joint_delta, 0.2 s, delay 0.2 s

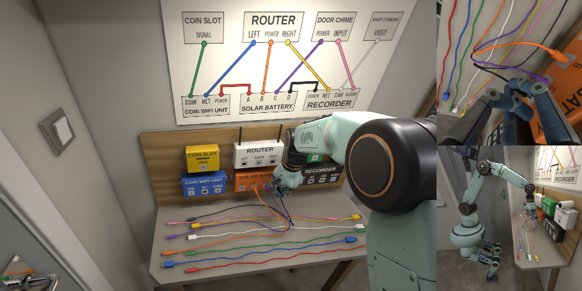R joints 10 24 90 4 51 -12, 527 -93 878, 9 0 -100, 100 -1 9, 12, tips 0 28 100, 6 4 145, -7 3 145. Torso joints 159. Base. Head -8 34. Camera 69 198 1428, 82 -11 -56, -13 -99 0

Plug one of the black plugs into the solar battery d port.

R506520485504491485508t500500500i481498488m519498488 B500500500 E500501
